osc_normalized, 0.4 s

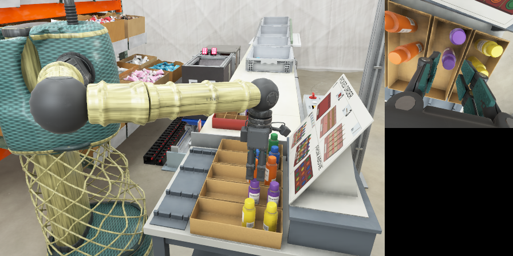R 700 -512 151, 0 0 -100, -27 -96 0, 42. Base. Camera 522 -1269 631, -1 91 -41, 100 0 -2

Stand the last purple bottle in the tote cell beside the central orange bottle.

[0.000, 0.000, -0.179, 0.000, 0.000, 0.000, 0.26, 0.000, 0.000, 0.000]
